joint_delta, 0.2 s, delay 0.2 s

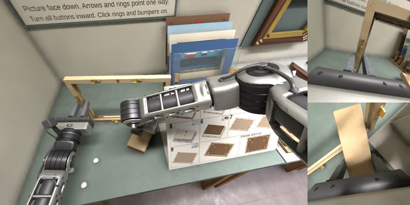R joints 76 -3 -111 88 -123 77 117, 396 65 38, 33 -8 -94, -27 -96 -1, 71. L joints -27 4 9 115 -3 1 11, 428 304 124, 99 11 1, 11 -99 0, 21. Torso joints 483. Base. Head 5 50. Camera 117 6 532, 64 6 -77, 9 -100 0

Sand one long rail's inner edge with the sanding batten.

R483471496556483546576490 L501499500497500500500479 B500500500
